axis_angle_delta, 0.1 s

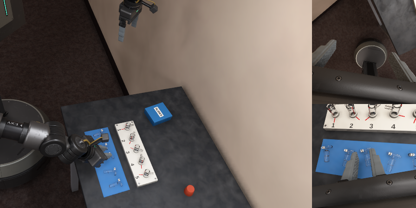R 728 -161 56, 32 60 -73, 88 -47 0, 24. L 584 246 301, 0 0 -100, 0 -100 0, 110. Camera 936 -696 1041, -10 65 -75, 90 38 21

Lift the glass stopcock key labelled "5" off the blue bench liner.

right position: 0.1 0.1 -0.2; rotation: -0.35 -0.80 -0.48 0.2
left position: -0.1 0.0 0.1
